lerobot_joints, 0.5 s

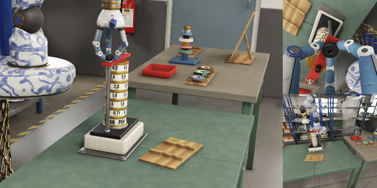R joints 27 12 -12 111 3 57 163, 371 -241 1077, -1 0 -100, -92 40 1, 29, tips 0 -22 147, 20 12 146, -18 11 146. Torso joints 591. Base. Camera 427 -1747 1384, 3 96 -28, 100 -2 4
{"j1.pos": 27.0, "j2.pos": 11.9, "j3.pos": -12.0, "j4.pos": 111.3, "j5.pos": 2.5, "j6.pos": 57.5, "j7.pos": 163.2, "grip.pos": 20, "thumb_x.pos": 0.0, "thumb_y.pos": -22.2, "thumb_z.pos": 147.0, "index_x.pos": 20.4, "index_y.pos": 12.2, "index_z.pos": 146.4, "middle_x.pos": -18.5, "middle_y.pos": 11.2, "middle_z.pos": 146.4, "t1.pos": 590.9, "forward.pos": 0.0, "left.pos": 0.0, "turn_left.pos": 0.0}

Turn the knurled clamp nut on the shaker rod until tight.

{"j1.pos": 29.8, "j2.pos": 11.8, "j3.pos": -9.0, "j4.pos": 111.2, "j5.pos": 2.1, "j6.pos": 57.5, "j7.pos": 135.6, "grip.pos": 26, "thumb_x.pos": 0.0, "thumb_y.pos": -26.9, "thumb_z.pos": 147.2, "index_x.pos": 24.6, "index_y.pos": 14.8, "index_z.pos": 146.7, "middle_x.pos": -21.7, "middle_y.pos": 13.1, "middle_z.pos": 146.7, "t1.pos": 590.9, "forward.pos": 0.1, "left.pos": 0.1, "turn_left.pos": 0.0}
